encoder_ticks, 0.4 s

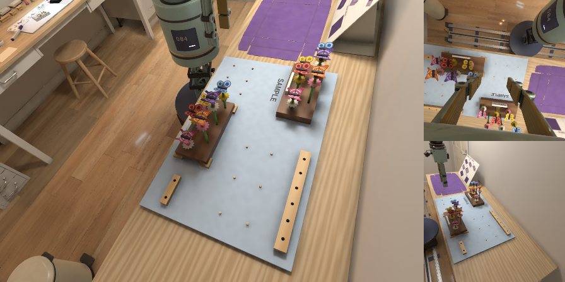R joints -25 15 129 0 36 135, 506 224 1108, 0 0 -100, -94 33 0, 80. Torso joints 158. Base. Camera 1179 317 1531, -53 -17 -83, -7 99 -15
1761,2221,3515,2046,2455,3583,80,158,0,0,2048

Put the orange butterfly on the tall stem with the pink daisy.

done
